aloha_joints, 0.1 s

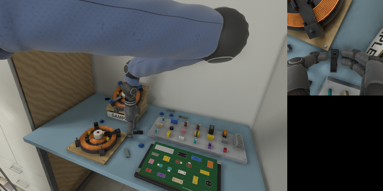R joints 87 42 -116 110 -63 -14 123, 665 -253 11, 4 3 -100, 85 53 5, 32, tips 0 -28 158, 15 27 160, -15 27 160. Torso joints 848. Base. Camera 87 -697 583, 76 48 -44, 54 -84 1
[1.512, 0.731, -2.020, 1.915, -1.103, -0.244, 2.152, 0.21, 0.000, -0.028, 0.158, 0.015, 0.027, 0.160, -0.015, 0.027, 0.160, 0.848, 0.000, 0.000, 0.000]

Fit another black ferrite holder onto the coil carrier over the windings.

[1.503, 0.730, -2.020, 1.909, -1.097, -0.251, 2.147, 0.21, 0.000, -0.028, 0.158, 0.015, 0.027, 0.160, -0.015, 0.027, 0.160, 0.848, 0.000, 0.000, 0.000]
